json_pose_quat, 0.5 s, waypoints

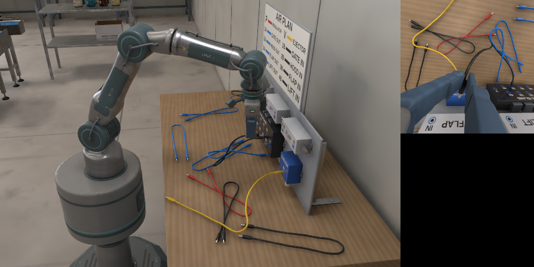R 589 -152 1042, 3 7 -100, 11 99 7, 8. Base. Camera 414 -1222 1663, 0 87 -50, 100 -1 -1
{"arm": {"position": [0.589, -0.152, 1.042], "rotation": [0.015, 0.058, 0.998, 0.037], "gripper": 0.008}, "base": [0.000, 0.000, 0.000]}

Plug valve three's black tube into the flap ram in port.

{"arm": {"position": [0.640, -0.223, 1.046], "rotation": [0.013, -0.052, 0.999, 0.000], "gripper": 0.005}, "base": [0.000, -0.001, 0.000]}
